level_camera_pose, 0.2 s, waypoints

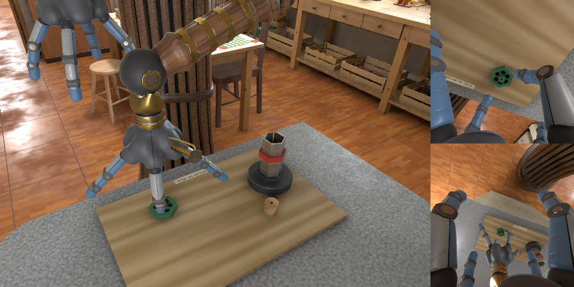R -279 282 674, 0 100 0, 99 0 11, 195, tips 0 -110 179, 109 0 179, 0 109 179, -109 0 179. L -126 512 540, 0 100 0, 18 0 -98, 74, tips 0 47 179, 146 0 157, 0 -47 179, -146 0 158. Camera 1522, 0 58 82, 100 0 0
R430570418500600500599500511195t500500500i500500500m500500500r500500500 L468628385500600500518500402074t500500500i500500500m500500500r500500500

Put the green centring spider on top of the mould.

Lt500499500i500500501m500501500
